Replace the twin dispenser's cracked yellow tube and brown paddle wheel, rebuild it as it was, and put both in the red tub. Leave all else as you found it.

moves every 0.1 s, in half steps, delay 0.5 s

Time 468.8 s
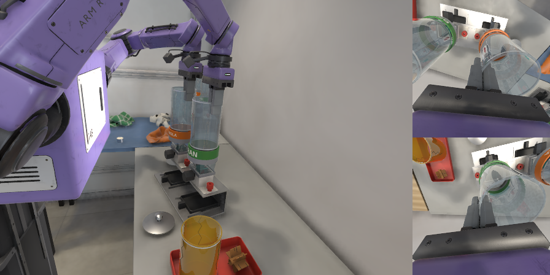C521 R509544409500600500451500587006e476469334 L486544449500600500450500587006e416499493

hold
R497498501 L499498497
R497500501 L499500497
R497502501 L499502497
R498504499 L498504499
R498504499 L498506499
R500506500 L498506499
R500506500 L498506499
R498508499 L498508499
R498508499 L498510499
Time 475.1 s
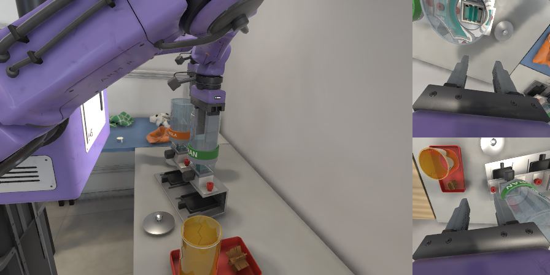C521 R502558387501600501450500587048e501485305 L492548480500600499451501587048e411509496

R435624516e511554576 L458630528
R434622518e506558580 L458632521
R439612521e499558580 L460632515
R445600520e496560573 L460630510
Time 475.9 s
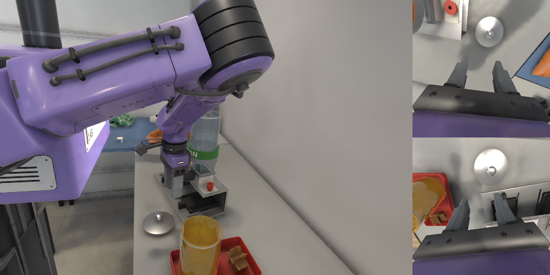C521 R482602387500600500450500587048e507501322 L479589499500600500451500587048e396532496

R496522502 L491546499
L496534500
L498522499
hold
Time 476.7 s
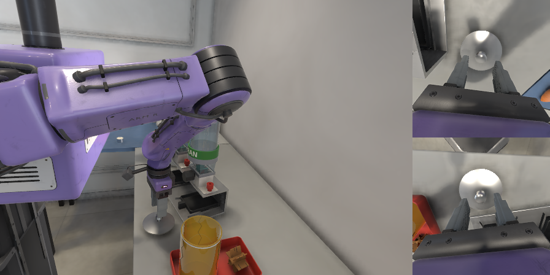C521 R472621391500600500450500587048e505512336 L471619500500600500451500587048e392537494

R498532499 L502532501
R500534500e501524506 L502534501
R501530498e502526504 L500530500e530470509
R501522498 L500524500e528472508
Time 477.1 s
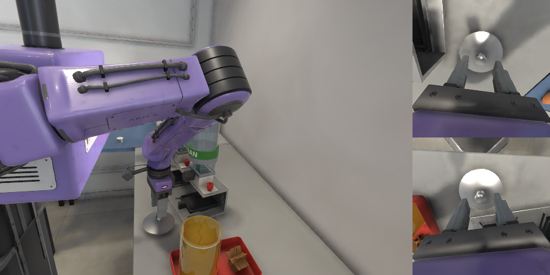C521 R472622391500600500450500587048e505513336 L471621500500600500451500587048e392537494

R500512500
R500506500
hold
hold
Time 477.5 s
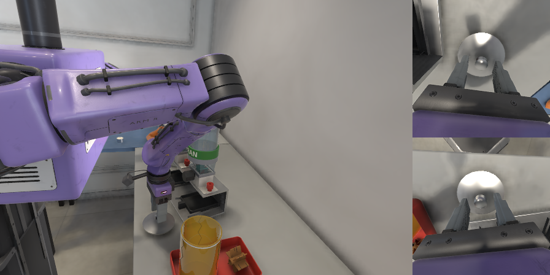C521 R472627391500600500450500587048e505515337 L471627500500600500451500587048e396533496

R500500500500500500460 L500500500500500500460
R500500500500500500460 L501500498500500500460
R500500500500500500464 L501500498500500500464
hold
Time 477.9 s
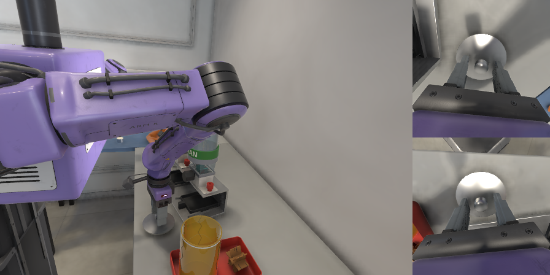C521 R472629391500600500450500587048e505518338 L471629500500600500451500587048e400530497

hold
hold
R500488500 L500488500
R501472498 L500472500
R509450494 L503444499
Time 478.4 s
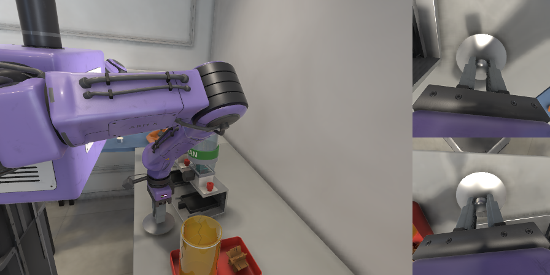C521 R472629391500600500450500587023e505518338 L471629500500600500451500587024e400530497

R516432489e509452463 L504420500
R530412479e512442444 L508396503
R543398473e511434427 L511378505
R554388468e507428414 L514368504
R558384468e501430408 L514364504
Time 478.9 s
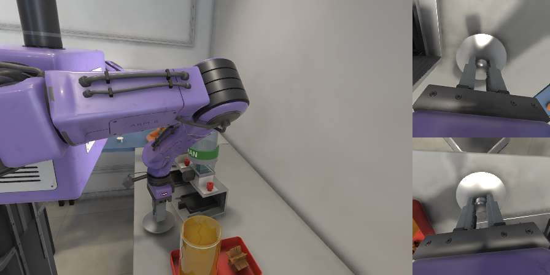C521 R472628391500600500450500587023e505517337 L471628500500600500451500587023e398532496

R558382468e496434405 L513362501
R560382469e491442409 L512362500
R560382472e485448415 L510360495
R561382475e481454422 L510360492
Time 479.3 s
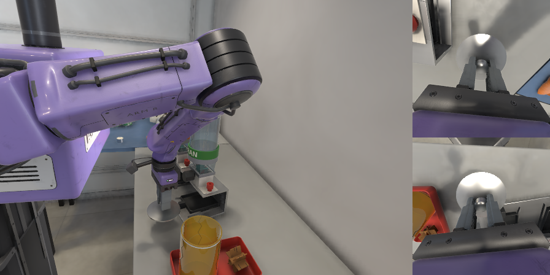C521 R476614388500600501450500587023e507507329 L472612500501600500451501587023e391538494

R559380481e477458431 L507362485
R556378486e476460444 L506362480
R554376494e475462458 L505364470
R553374503e474462474 L504366460
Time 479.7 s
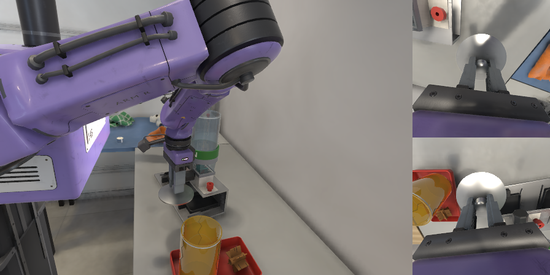C521 R487592382500600501450499587023e507496313 L475586501501600500450500587023e391537494

R548374514e475464494 L504374446
R544376528e475464513 L505382432
R535382546e477464535 L505398413
R526388564e478466557 L507416400
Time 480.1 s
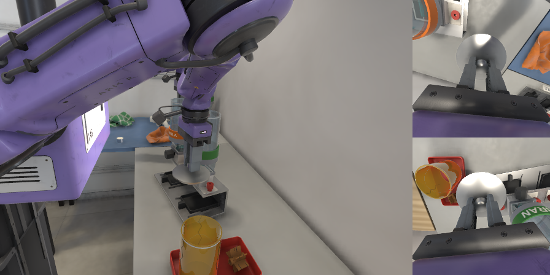C521 R497572379500600501450500587023e503489301 L476563499501600500450500587023e394532495

R514402582e478472579 L510438388
R503416596e477480597 L511460382
R491438611e474490609 L515484386
R484458615e472500615 L516502401
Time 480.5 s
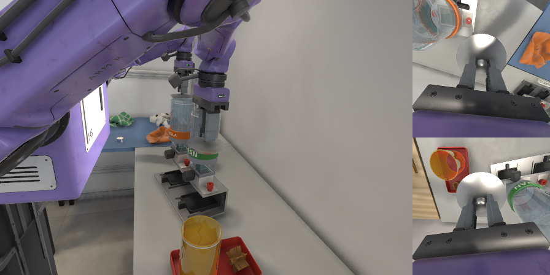C521 R504553381500600500450500587023e499483298 L476545491501600500450500587023e399524497

R480482610 L512514425
R479502596 L510520447
R483520572 L505524470
R487532546 L502522485
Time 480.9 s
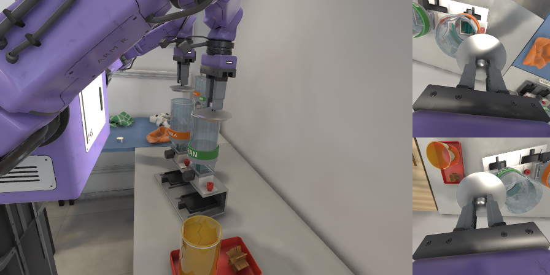C521 R508534396500600500450500587023e495478311 L478532471500600501451500587023e406514497

R495534523 L502514494
R497530508 L500508496
hold
R500508500
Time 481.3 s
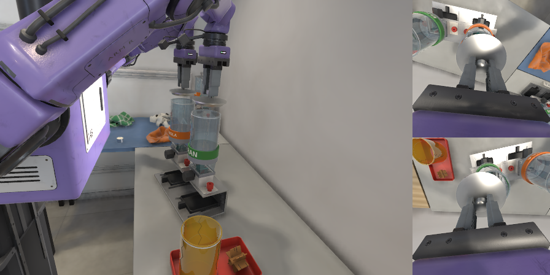C521 R504531414500600500450500587023e490478329 L480534459500600500451500587023e411510496

hold
hold
hold
hold
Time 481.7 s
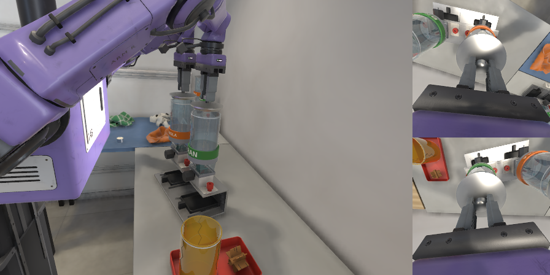C521 R503536418500600500450500587023e489481335 L480537458500600500451500587023e411510496

R499506497 L501504498
R499512497e509508496 L501512498
R501518498502500501500 L500518500
R500520500 L500520500
R500518500 L500516500
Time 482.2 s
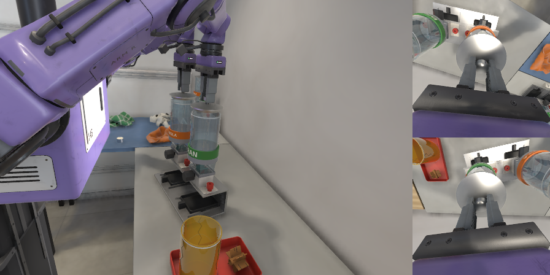C521 R503537418500600500450500587023e490481335 L480537458500600500451500587023e411510496

R500514500 L500514500
hold
hold
hold
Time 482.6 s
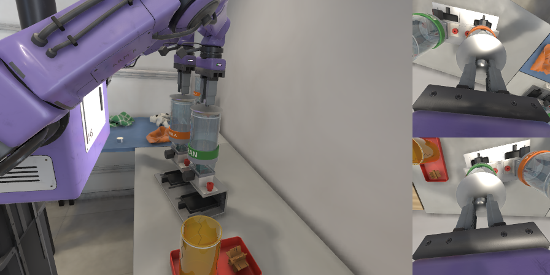C521 R503539418500600501450500587023e491482335 L481539458500600500451500587023e411511496

hold
R498500499500500500525 L501500498501500498524
hold
hold
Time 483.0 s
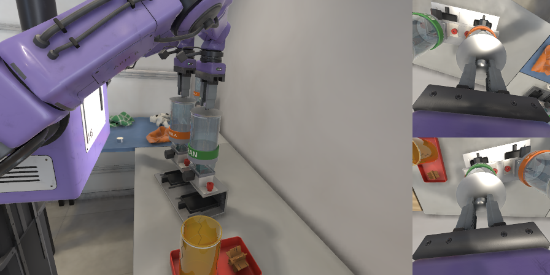C521 R503541418500600501450499587023e492483335 L481542458500600500451500587023e410512497

L498500499
R501494498 L498492499
R501484498 L500480500
R501470498 L500466500
R500462500 L500460500
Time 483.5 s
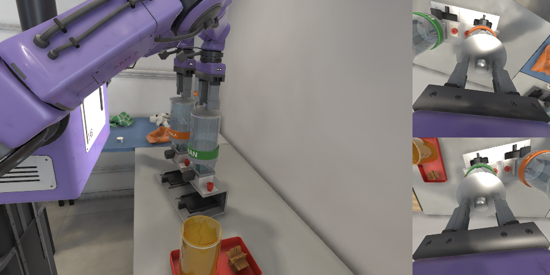C521 R503541418500600501450499587048e492483335 L481542458501600500451500587047e410512497

R496460495 L503458502
R492464490 L514458509
R483468478 L530456517500502500540
R474468460e497474460 L549452527499500502540
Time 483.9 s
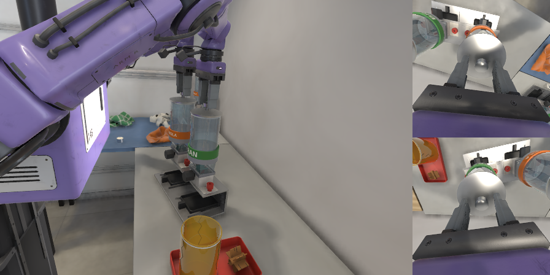C521 R503540418500600501450499587048e491482334 L481540458501600500450500587047e410512497

R462466440500500500540e499468438 L562450532502500501540
R449464420500500500540e495462419 L564454534502500501513
R442466409499500502536e490460411 L554462527
R439468409e486464410 L539472520
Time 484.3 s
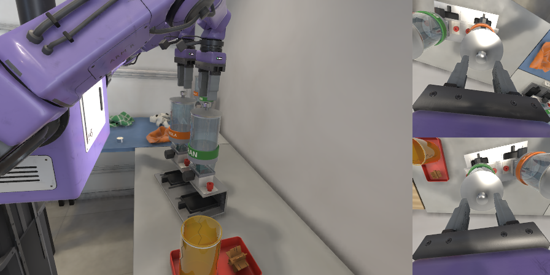C521 R503534418500600501450499587048e490480334 L481534459501600500451500587047e412508496

R445472418e484470421 L523482512
R453476432e485478434 L512492508
R466482450e486484451
R476486463e491490466
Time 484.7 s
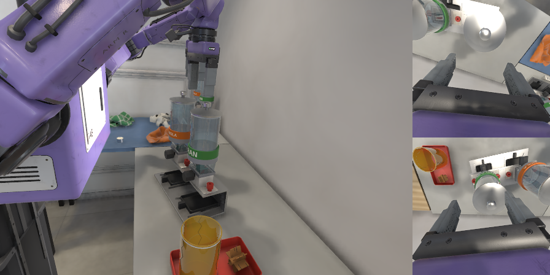C521 R497529409500600501450499587087e489475325 L490526464500600500451500587094e418502493

R486492477
hold
R498498496
hold
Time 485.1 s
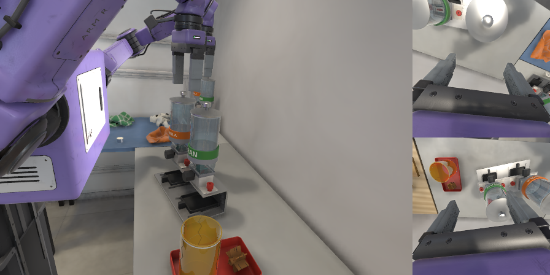C521 R488524395500600501450499587093e487469310 L496522466500600500451500587094e422499492

hold
hold
hold
hold
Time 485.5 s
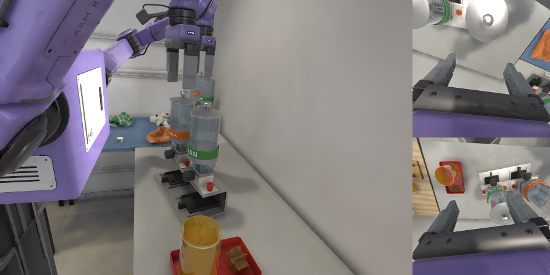C521 R485522390500600501450499587093e485468306 L496522467500600501451500587094e422499492

hold
hold
hold
hold
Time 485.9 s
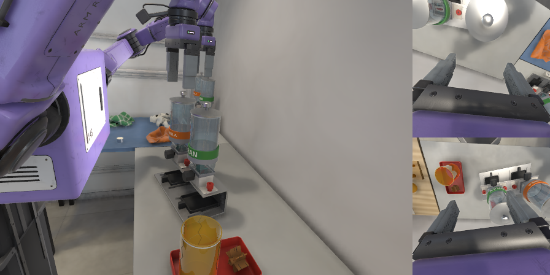C521 R485522390499600501450499587093e485468306 L496522467500600501451500587094e422499492

hold
hold
hold
hold
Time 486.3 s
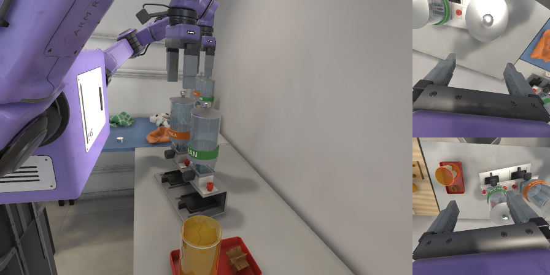C521 R485522390499600501450499587093e485468306 L496522467500600501451500587094e422499492

done
